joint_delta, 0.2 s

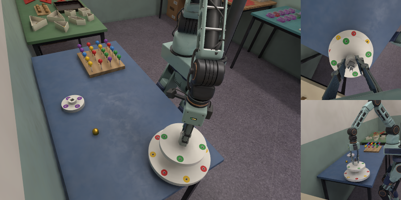R joints -50 32 5 104 -4 45 102, 317 395 157, 0 0 -100, -71 -70 0, 37. Torso joints 380. Base. Camera 648 637 701, -40 -59 -70, -86 51 7

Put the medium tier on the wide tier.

R499510498503499486501491 B500500500
